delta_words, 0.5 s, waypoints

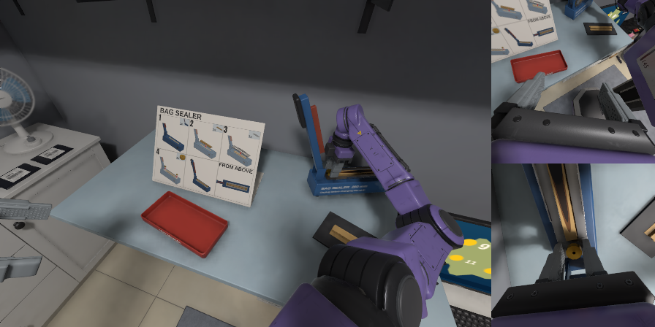R 316 515 561, 0 100 0, 7 0 -100, 33. L -315 284 165, 69 62 37, 50 -3 -87, 94. Base. Camera 1451, 0 65 76, 100 0 0

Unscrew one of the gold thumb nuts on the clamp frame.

R left 2 near 4 cw 46 close 17 L right 0 B500500500
